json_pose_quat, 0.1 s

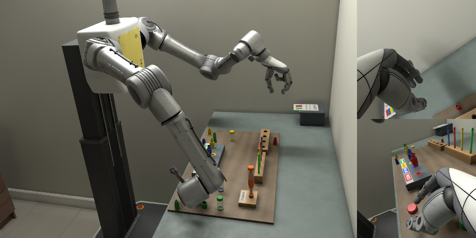R 439 -393 52, -64 41 -65, 54 84 -1, 19, tips 15 26 134, 16 76 136, 7 47 80, -11 44 71. L 740 60 257, 0 0 -100, -100 0 0, 30, tips 15 -28 134, 26 -73 135, 7 -74 135, -11 -44 71. Camera 770 -1354 793, -29 86 -42, 95 28 -10
{"right": {"position": [0.439, -0.393, 0.052], "rotation": [0.403, -0.260, -0.870, -0.115], "gripper": 0.019, "thumb": [0.015, 0.026, 0.134], "index": [0.016, 0.076, 0.136], "middle": [0.007, 0.047, 0.080], "ring": [-0.011, 0.044, 0.071]}, "left": {"position": [0.740, 0.060, 0.257], "rotation": [0.001, -0.707, 0.707, -0.001], "gripper": 0.030, "thumb": [0.015, -0.028, 0.134], "index": [0.026, -0.073, 0.135], "middle": [0.007, -0.074, 0.135], "ring": [-0.011, -0.044, 0.071]}}

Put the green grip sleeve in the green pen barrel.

{"right": {"position": [0.440, -0.393, 0.074], "rotation": [0.404, -0.259, -0.870, -0.115], "gripper": 0.018, "thumb": [0.015, 0.027, 0.134], "index": [0.016, 0.075, 0.136], "middle": [0.007, 0.046, 0.079]}, "left": {"position": [0.740, 0.061, 0.257], "gripper": 0.029, "middle": [0.007, -0.073, 0.135], "ring": [-0.011, -0.043, 0.071]}}
